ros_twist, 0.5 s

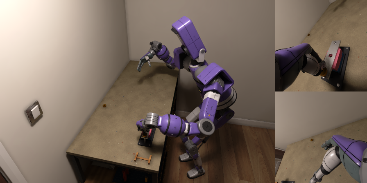R 392 -297 267, 30 81 -51, 73 -54 -42, 96, tips 15 -12 123, 21 106 124, 4 106 125, -13 107 122. L 543 243 88, 0 -1 -100, -31 95 -1, 0, tips 27 -55 114, 18 -56 124, 7 -46 60, -10 -44 54. Base. Camera 744 1070 975, -17 -81 -56, -97 24 -5

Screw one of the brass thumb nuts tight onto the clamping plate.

right_twist: {linear: {x: 0.000, y: 0.000, z: 0.000}, angular: {x: 0.00, y: 0.00, z: 0.00}}
right_gripper: {position: 0.096}
right_thumb: {thumb_x: 0.000, thumb_y: 0.000, thumb_z: 0.000}
right_index: {index_x: 0.000, index_y: 0.000, index_z: 0.000}
right_middle: {middle_x: 0.000, middle_y: 0.000, middle_z: 0.000}
right_ring: {ring_x: 0.000, ring_y: 0.000, ring_z: 0.000}
left_twist: {linear: {x: 0.002, y: -0.002, z: 0.001}, angular: {x: 0.00, y: 0.00, z: 0.00}}
left_gripper: {position: 0.012}
left_thumb: {thumb_x: -0.004, thumb_y: 0.041, thumb_z: 0.010}
left_index: {index_x: -0.005, index_y: -0.046, index_z: 0.012}
left_middle: {middle_x: 0.000, middle_y: 0.002, middle_z: 0.011}
left_ring: {ring_x: -0.001, ring_y: 0.007, ring_z: 0.013}
cmd_vel: {linear: {x: 0.000, y: 0.001}, angular: {z: 0.001}}
